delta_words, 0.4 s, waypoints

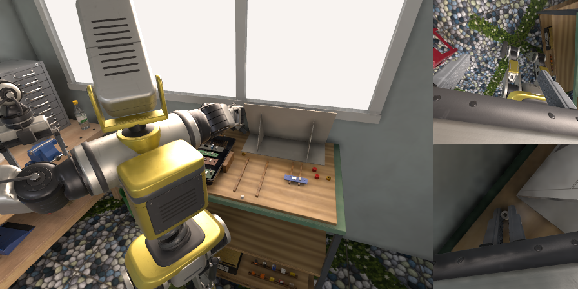R 125 734 1226, 54 79 31, 49 0 -87, 10. L -540 398 556, 0 100 0, 80 0 61, 110. Base. Camera 768, -3 56 83, 100 5 0

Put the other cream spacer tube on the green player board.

R left 26 up 37 near 15 tipaway 0 close 10 L tipaway 0 B500500500
